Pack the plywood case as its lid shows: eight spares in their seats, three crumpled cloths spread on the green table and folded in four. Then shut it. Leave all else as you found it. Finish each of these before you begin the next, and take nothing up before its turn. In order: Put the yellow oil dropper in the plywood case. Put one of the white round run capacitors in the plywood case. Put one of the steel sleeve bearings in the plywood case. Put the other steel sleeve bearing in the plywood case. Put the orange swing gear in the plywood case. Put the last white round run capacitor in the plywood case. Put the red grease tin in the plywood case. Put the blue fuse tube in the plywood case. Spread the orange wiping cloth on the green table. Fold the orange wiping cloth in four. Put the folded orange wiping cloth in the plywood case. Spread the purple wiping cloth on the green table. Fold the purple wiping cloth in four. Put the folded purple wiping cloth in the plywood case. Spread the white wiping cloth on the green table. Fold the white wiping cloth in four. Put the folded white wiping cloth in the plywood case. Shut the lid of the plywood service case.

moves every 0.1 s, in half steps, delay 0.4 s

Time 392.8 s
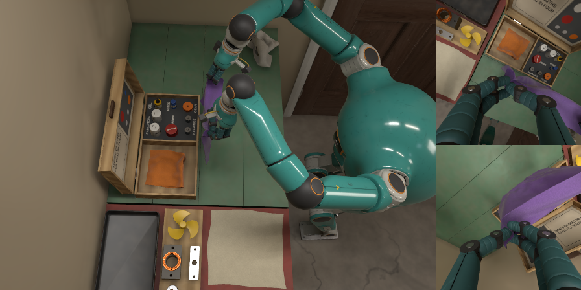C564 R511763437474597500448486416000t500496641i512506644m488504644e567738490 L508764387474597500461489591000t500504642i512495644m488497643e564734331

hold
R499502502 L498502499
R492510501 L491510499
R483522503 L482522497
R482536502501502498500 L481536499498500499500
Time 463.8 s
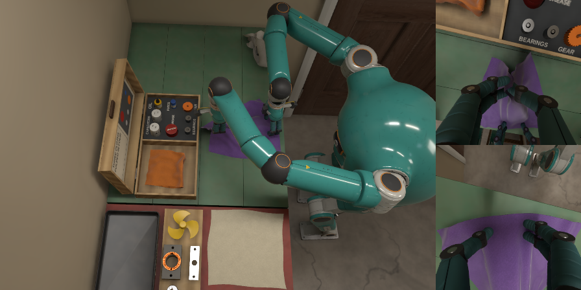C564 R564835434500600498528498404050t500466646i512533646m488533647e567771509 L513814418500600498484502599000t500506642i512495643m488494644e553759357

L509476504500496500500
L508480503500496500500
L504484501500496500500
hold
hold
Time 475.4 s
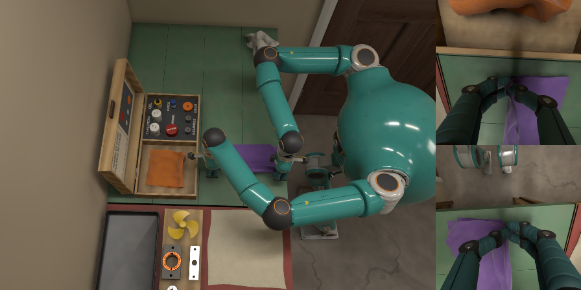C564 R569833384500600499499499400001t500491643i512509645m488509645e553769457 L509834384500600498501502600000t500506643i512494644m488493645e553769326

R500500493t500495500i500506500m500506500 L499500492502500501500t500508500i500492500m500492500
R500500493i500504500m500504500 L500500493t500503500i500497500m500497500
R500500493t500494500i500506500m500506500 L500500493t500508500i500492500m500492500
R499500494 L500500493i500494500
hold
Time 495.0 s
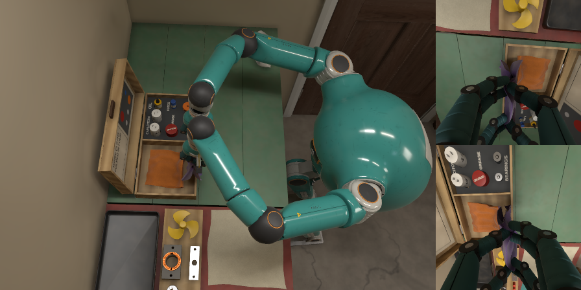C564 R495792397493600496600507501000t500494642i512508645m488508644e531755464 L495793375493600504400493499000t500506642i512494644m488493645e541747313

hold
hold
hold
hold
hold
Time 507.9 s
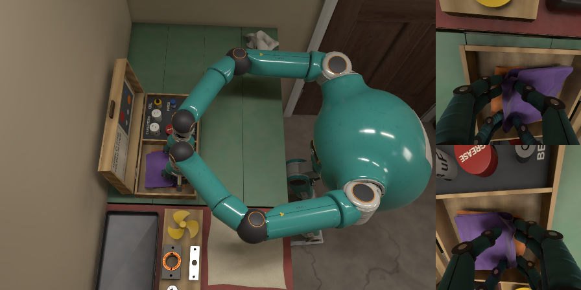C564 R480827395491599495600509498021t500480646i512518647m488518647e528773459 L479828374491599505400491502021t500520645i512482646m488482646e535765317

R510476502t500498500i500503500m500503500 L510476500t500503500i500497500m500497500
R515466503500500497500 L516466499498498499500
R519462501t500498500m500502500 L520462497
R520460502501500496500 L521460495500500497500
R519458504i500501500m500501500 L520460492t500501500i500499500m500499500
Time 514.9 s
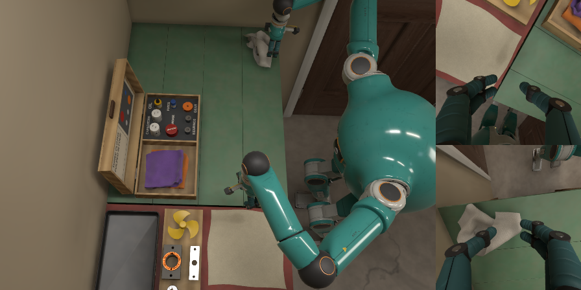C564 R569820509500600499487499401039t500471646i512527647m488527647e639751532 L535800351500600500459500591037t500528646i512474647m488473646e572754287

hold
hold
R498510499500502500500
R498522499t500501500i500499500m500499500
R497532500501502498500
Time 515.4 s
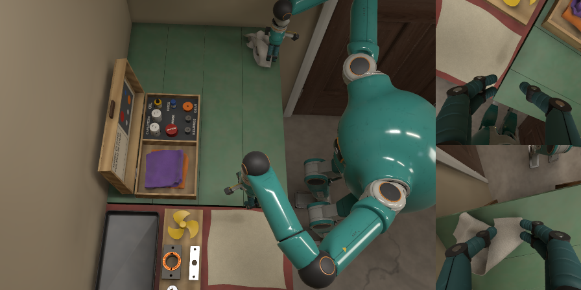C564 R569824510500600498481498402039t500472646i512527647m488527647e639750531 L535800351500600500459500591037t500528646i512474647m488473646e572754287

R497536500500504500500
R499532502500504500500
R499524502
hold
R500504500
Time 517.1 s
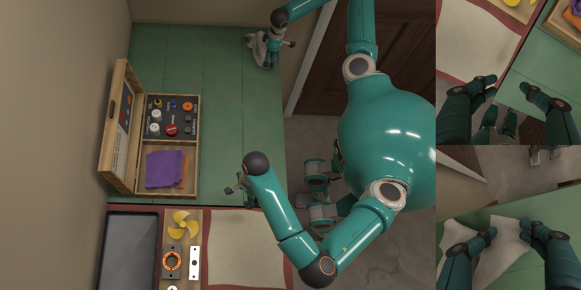C564 R568835510500600498478498402037t500472646i512526647m488526647e635751532 L535800350500600500459500591037t500528646i512474647m488473646e572754287

Ri500490498m500490498
R500504500t500509497i500492498m500491498
R500504500t500502500i500497500m500496500
R500504500t500498502i500500501m500500501
R500504500t500496503i500502502m500502502
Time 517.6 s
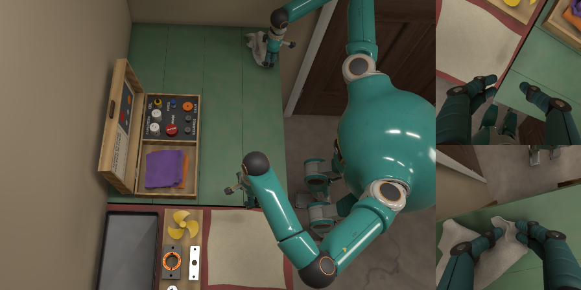C564 R569835510500600498478498402012t500487642i512516644m488517644e635751532 L535800351500600500459500591037t500528646i512474647m488473646e572754287

R502506501t500496503i500503502m500503502
Rm500503502
Rt500496502i500504502m500504502
R500506500t500494502i500505502m500505502
Rt500492502i500507502m500507502
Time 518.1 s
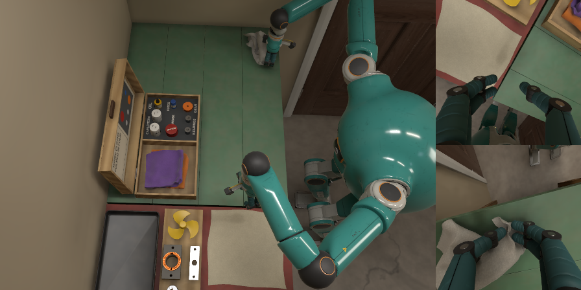C564 R568835509500600498478498402008t500487643i512513644m488513644e635751532 L535800350500600500459500591037t500528646i512474647m488473646e572754287

Rt500492502i500507502m500507502
Rt500492502i500507502m500507502
R500506500t500496502i500504502m500504502
Rt500501500i500500501m500501501
Rt500508498i500495499m500496499
R502506501t500514495i500490497m500491497
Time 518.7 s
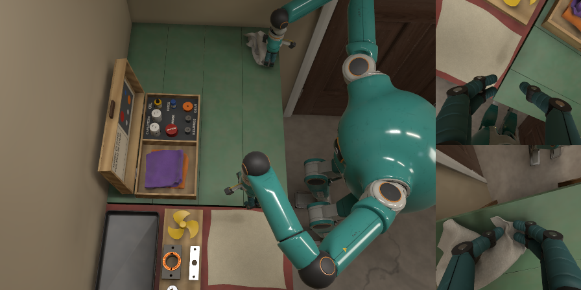C564 R568835509500600498478498402018t500482644i512517645m488517645e635751532 L535800350500600500459500591037t500528646i512474647m488473646e572754287

Rt500513495i500490497m500490497
Rt500513495i500489497m500489497
R500504500t500506498i500494498m500494499
Rt500502500i500497500m500498501
R500506500t500500501i500499501m500500501
Rt500498501i500500501m500501501
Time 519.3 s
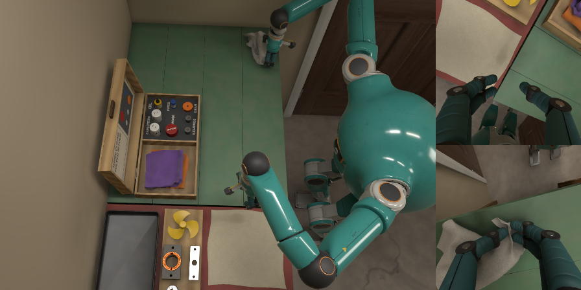C564 R569836510500600498478498402000t500493641i512510644m488510643e635751532 L535800351500600500459500591037t500528646i512474647m488473646e572754287

Rt500500501i500499501
Rt500509496i500492497m500493498
Rt500520489i500484493m500485494
Rt500526484i500479490m500480491
hold
Rm500480490
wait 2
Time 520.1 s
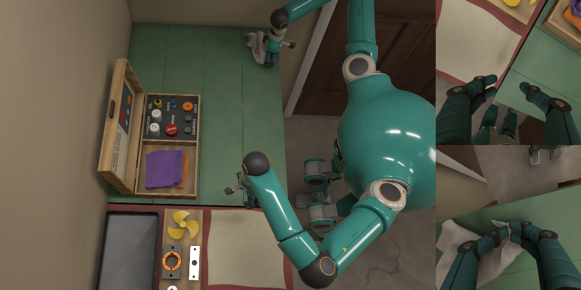C564 R569835509500600498478498402000t500492642i512508644m488508644e635751532 L535800350500600500459500591037t500528646i512474647m488473646e572754287

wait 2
R497482498
R495460494500498500500
R490438490500494500500i500480490
R489424485500492500500
R484418477500494500500
R485420470500494500500t500526484
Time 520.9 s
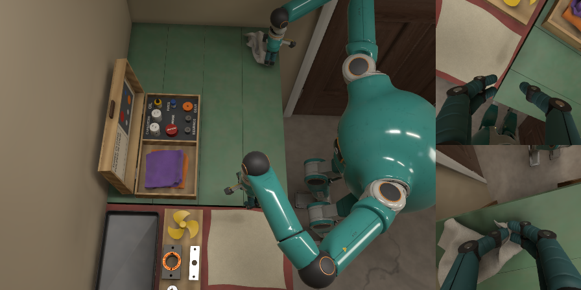C564 R568831509500600498479498402000t500493643i512507644m488508644e636751532 L535800351500600500459500591037t500528646i512474647m488473646e572754287

R482424463502488504500 L500500500
R480428459503484507500i500480489
R479430453501484508500t500526483
R477432452501484508500m500479489
R476434451501484508500
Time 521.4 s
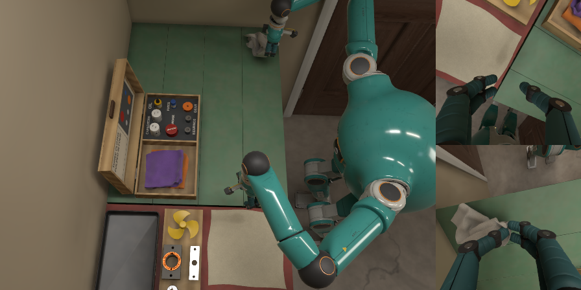C564 R564811502498600499487499401000t500493643i512507644m488508644e634751532 L535800351500600500459500591037t500528646i512474647m488473646e572754287

R477434449503484507500
R477434449503484507500
R477434449501486508500
R478436448501486508500
R478436448503484507500e430492478
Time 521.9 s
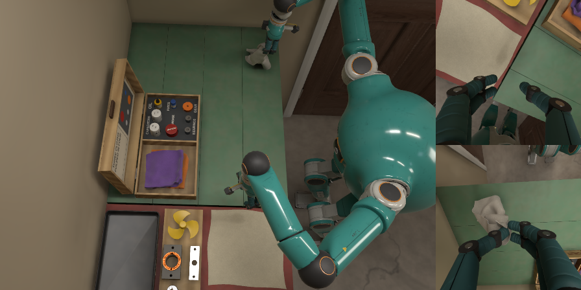C564 R559792490491600501502501400000t500493643i512507644m488508644e622753532 L535800351500600500459500591037t500528646i512474647m488473646e572754287

R476438447503484507500
R474440443501484508500
R475448438501484508500
R474452436504484508500e439472457
R472456432504486508500e450458453
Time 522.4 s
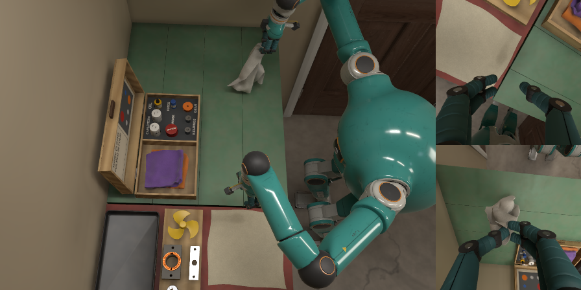C564 R552775476483599501516504401000t500493643i512507644m488508644e604752527 L535800351500600500459500591037t500528646i512474647m488473646e572754287

R472460429505486506500e458452448
R471466426505484506500e464452447
R470470425504484508500e468454445
R470472425504484508500e467460443
R470474425504486508500
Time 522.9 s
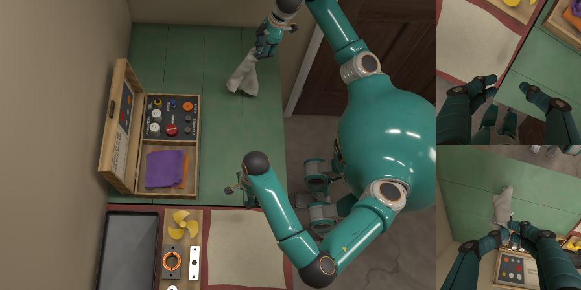C564 R545762459477597502529509405000t500493643i512507644m488508644e588743515 L535800351500600500459500591037t500528646i512474647m488473646e572754287

R471474423504484508500
R471476423505484506500
R471476423505486506500
R470476425504486508500
R470474425504484508500e481476430
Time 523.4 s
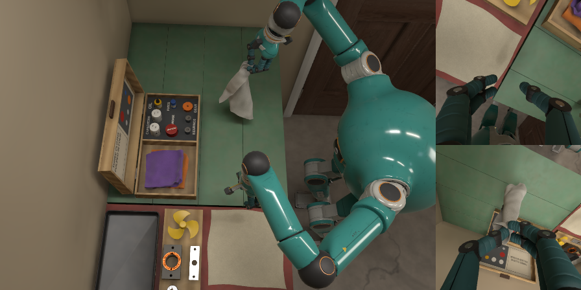C564 R537754438470595502542515411000t500493643i512507644m488508644e578734498 L535800351500600500459500591037t500528646i512474647m488473646e572754287

R471474423504484508500e485476428
R471476423504486508500e486480426
R470478425504486508500e488482423
R470476425504484508500
R473474427504484508500
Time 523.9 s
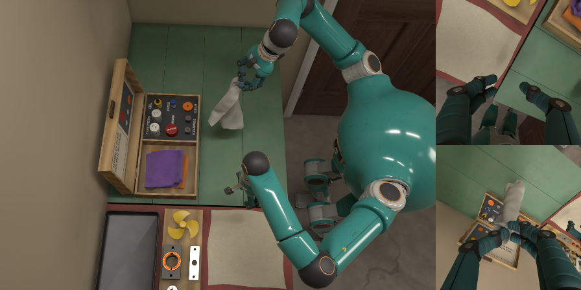C564 R529747418465594502553522418000t500493643i512507644m488508644e571728479 L535800351500600500459500591037t500528646i512474647m488473646e572754287

R478480441505488506500
R484486457504492505500
R491494479
hold
R500500500
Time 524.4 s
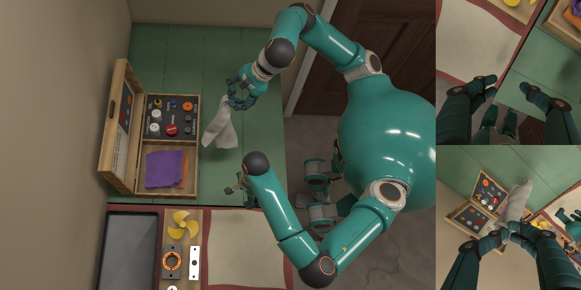C564 R522741399459591502562529427000t500493643i512507644m488508644e569724458 L535800350500600500459500591037t500528646i512474647m488473646e572754287

hold
hold
R500500500
hold
hold
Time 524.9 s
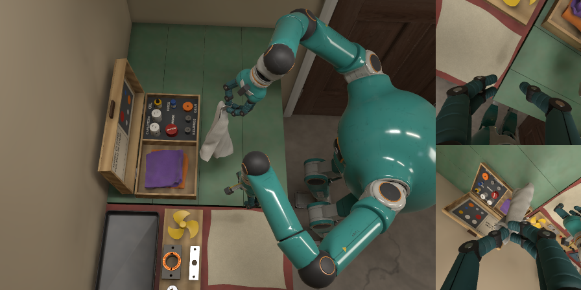C564 R520740396458591501563530428000t500493643i512507644m488508644e569724455 L535800351500600500459500591037t500528646i512474647m488473646e572754287

hold
hold
hold
hold
hold
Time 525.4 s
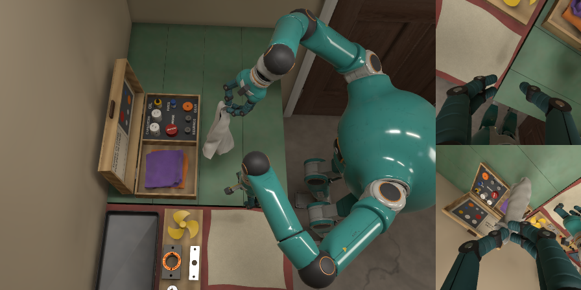C564 R520740396458591501563530428000t500493643i512507644m488508644e569724455 L535800351500600500459500591037t500528646i512474647m488473646e572754287

hold
hold
hold
hold
hold
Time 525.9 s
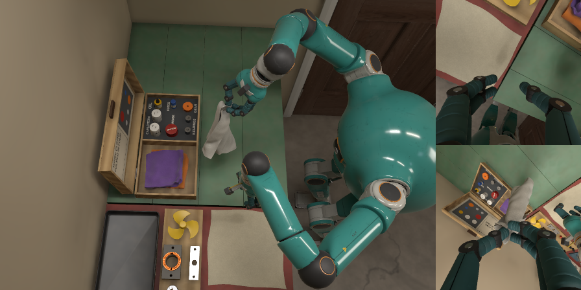C564 R520740396458591501563530428000t500493643i512507644m488508644e569724455 L535800351500600500459500591037t500528646i512474647m488473646e572754287

hold
hold
hold
hold
hold
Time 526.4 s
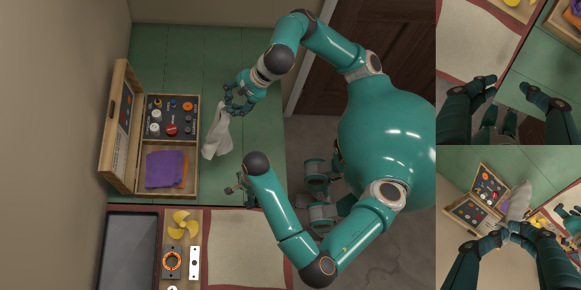C564 R520740396458591501563530428000t500493643i512507644m488508644e569724455 L535800351500600500459500591037t500528646i512474647m488473646e572754287

hold
hold
hold
hold
hold
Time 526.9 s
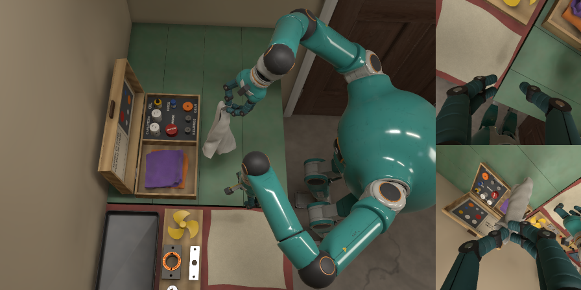C564 R520740396458591501563530428000t500493643i512507644m488508644e569724455 L535800351500600500459500591037t500528646i512474647m488473646e572754287

hold
hold
hold
hold
hold
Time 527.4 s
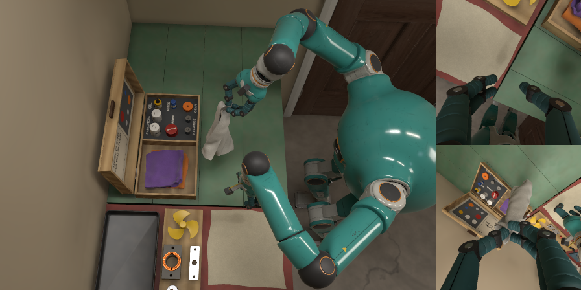C564 R520740396458591501563530428000t500493643i512507644m488508644e569724455 L535800351500600500459500591037t500528646i512474647m488473646e572754287

hold
hold
hold
hold
hold
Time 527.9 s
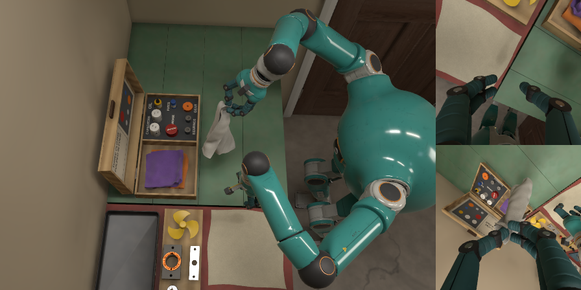C564 R520740396458591501563530428000t500493643i512507644m488508644e569724455 L535800351500600500459500591037t500528646i512474647m488473646e572754287

hold
hold
hold
hold
hold
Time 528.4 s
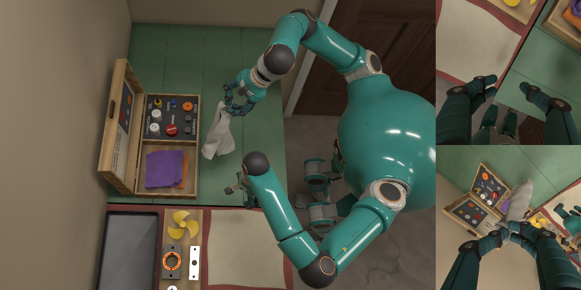C564 R520740396458591501563530428000t500493643i512507644m488508644e569724455 L535800351500600500459500591037t500528646i512474647m488473646e572754287

hold
hold
hold
hold
hold
hold
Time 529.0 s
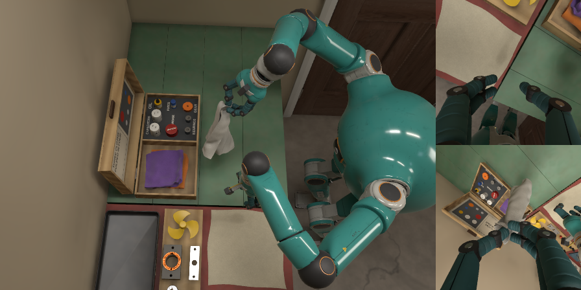C564 R520740396458591501563530428000t500493643i512507644m488508644e569724455 L535800351500600500459500591037t500528646i512474647m488473646e572754287

hold
hold
hold
hold
hold
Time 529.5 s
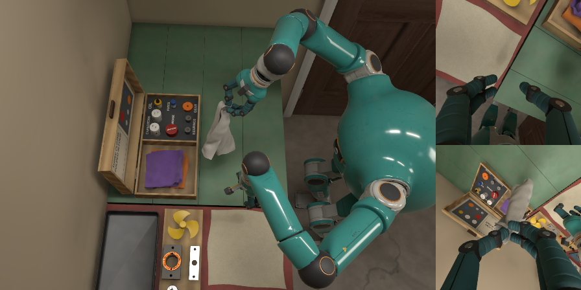C564 R520740396458591501563530428000t500493643i512507644m488508644e569724455 L535800351500600500459500591037t500528646i512474647m488473646e572754287

hold
hold
hold
hold
hold
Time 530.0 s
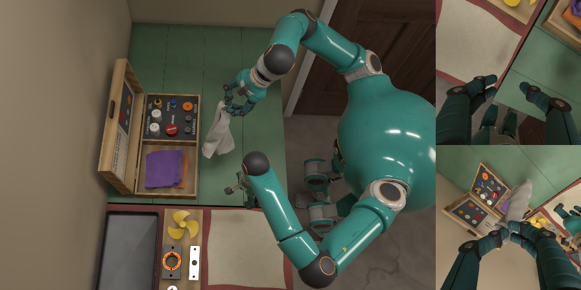C564 R520740396458591501563530428000t500493643i512507644m488508644e569724455 L535800351500600500459500591037t500528646i512474647m488473646e572754287

hold
L503498507499506504500
L506496516499512512500
L510494524498516516500
L512494528496518519500
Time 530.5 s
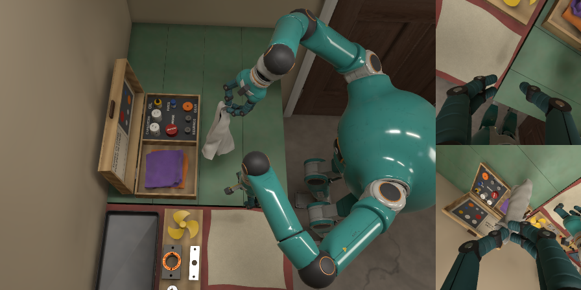C564 R520740396458591501563530428000t500493643i512507644m488508644e569724455 L535800351500600500459500591037t500528646i512474647m488473646e572754287

L511494532496520519500
L511494532496520519500
L513494531496520519500
L513494531496520519500
L510494531496520519500
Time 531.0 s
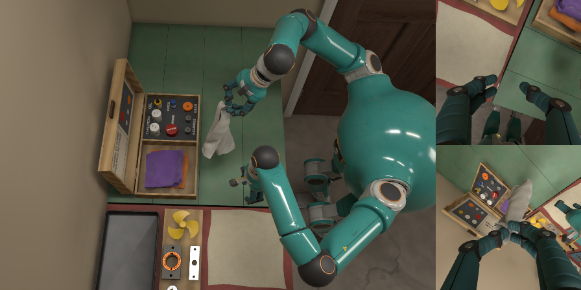C564 R520740396458591501563530428000t500493643i512507644m488508644e569724455 L537799356487599498471498596037t500528646i512474647m488473646e571752289

L510494531496522519500
L508496530496522519500
L508496530498520520500
L507496535501520520500
L506496536502520518500e494492513
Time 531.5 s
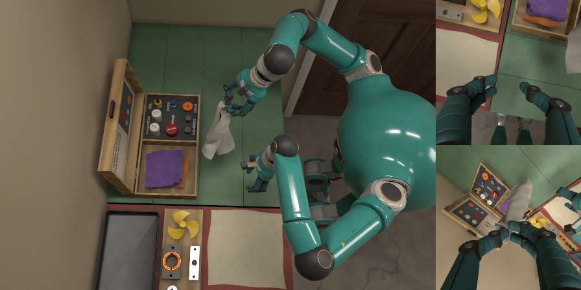C564 R520740396458591501563530428000t500493643i512507644m488508644e569724455 L539797364469595498490498599037t500528646i512474647m488473646e569750293

L505496538503520520500
L504496537503520520500
L502496536503522520500
L501496537505522521500
L501498537506520519500
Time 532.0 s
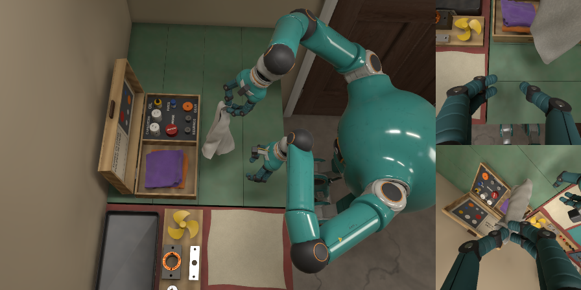C564 R520740396458591501563530428000t500493643i512507644m488508644e569724455 L541796374453588505509499600037t500528646i512474647m488473646e567749297

L500498534505520518500
L501498530504516515500
L499498522502512511500
L499500512
L500500503500502503500
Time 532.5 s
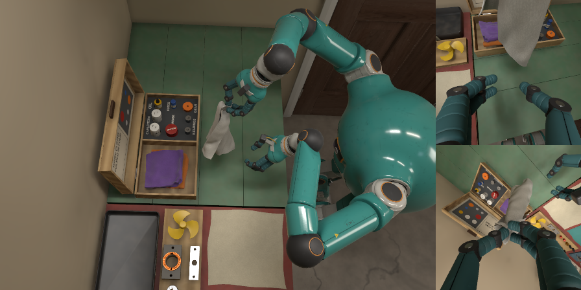C564 R520740396458591501563530428000t500493643i512507644m488508644e569724455 L541795384440578519528499596037t500528646i512474647m488473646e564751300

hold
hold
L497506505502500501500t500502500i500498500m500498500
L494512508502500504500t500504500i500496500m500496500
L490516510503500510500t500505500i500495500m500495500
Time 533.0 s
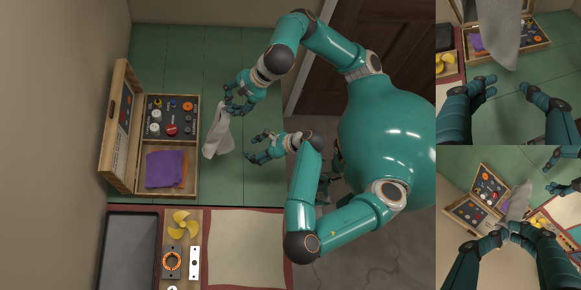C564 R520740396458591501563530428000t500493643i512507644m488508644e569724455 L541795388436573524535500593037t500528646i512474647m488473646e563751301

L488520514505500511500m500497500e491512513
L488522516505500511500t500505500i500494500m500495500
L490522515505500511500i500496500
L490522515505500511500t500506500i500494500m500494500
L488522514505500511500t500503500i500497500m500496500
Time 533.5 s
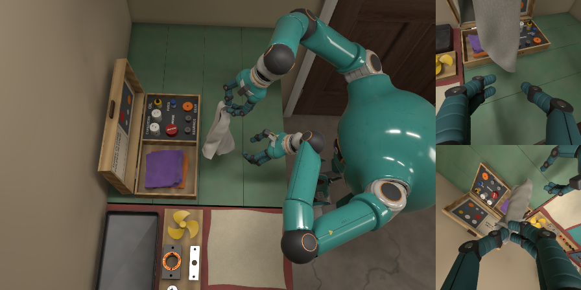C564 R520740396458591501563530428000t500493643i512507644m488508644e569724455 L539797390433570525535500594045t500532646i512470647m488469647e561754303

L488522514505500511500t500506500i500493500m500494500
L490522515505500511500t500504500i500496500m500496500
L488522516505500511500t500507500i500493500m500493500
L487520515505500511500t500504500i500497500m500496500
L492518511503500510500t500505500i500495500m500495500
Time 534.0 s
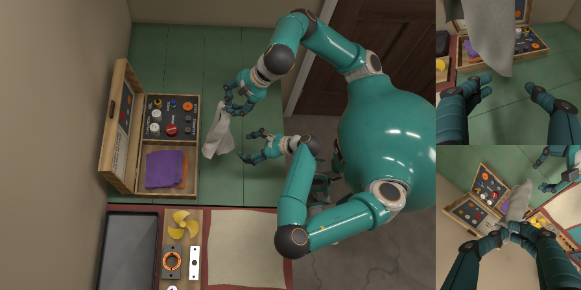C564 R520740396458591501563530428000t500493643i512507644m488508644e569724455 L536803394426562528535500594057t500538646i512464647m488463647e558760306

L494514508503500507500i500496500
Lm500497500
hold
hold
hold
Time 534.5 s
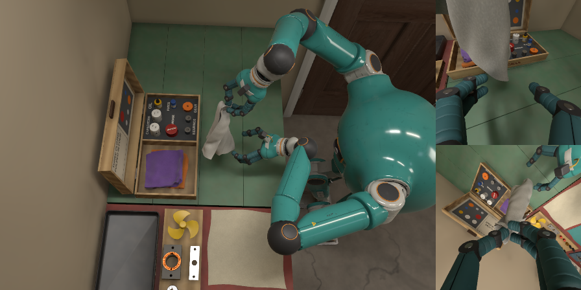C564 R520740396458591501563530428000t500493643i512507644m488508644e569724455 L533808397421554530535500593072t500545646i512456647m488456647e555766310

L496504499500500503500
L488508499501500506500
L482514497503500507500
L480516498503500507500i500501500m500501500
L477516501503500507500
L476514503503500507500
